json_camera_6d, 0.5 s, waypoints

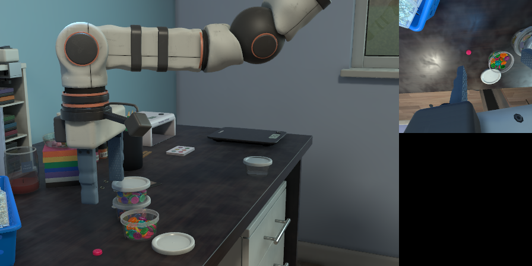R -157 89 652, 0 98 21, 18 -21 96, 96. Camera 1074, 0 -98 -21
{"arm": {"position": [-0.157, 0.089, 0.652], "rotation": [-0.984, -0.035, 0.177, 0.181, -0.212, 0.960], "gripper": 0.096}}

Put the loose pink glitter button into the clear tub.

{"arm": {"position": [-0.157, 0.095, 0.654], "rotation": [-0.983, -0.035, 0.177, 0.181, -0.212, 0.960], "gripper": 0.096}}
